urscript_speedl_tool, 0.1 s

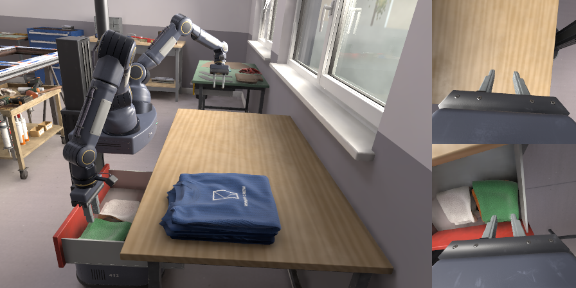R -351 617 771, 4 100 6, -11 7 -99, 30. L 41 409 1744, 0 91 -42, -100 0 1, 40. Base. Camera 1421, 3 41 91, 100 -7 0

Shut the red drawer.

speedl(in_tool([-0.032, -0.082, -0.112, -0.06, 0.12, 0.36]), a=5) # right
rq_move(185) # right
speedl(in_tool([0.000, 0.000, 0.000, 0.00, 0.00, 0.00]), a=5) # left
rq_move(162) # left
set_base([0.000, 0.000, 0.00])
